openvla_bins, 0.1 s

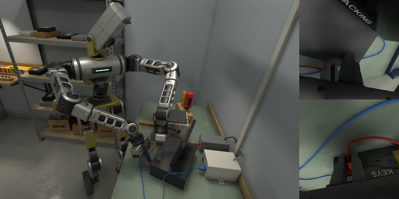R -5 317 818, 40 89 23, 43 -40 80, 10. L 44 277 777, -8 100 3, -7 2 -100, 0. Base. Camera 697, 5 -88 -47

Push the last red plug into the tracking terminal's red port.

124 128 131 128 127 130 0 128 128 128 128 128 128 0 128 128 128
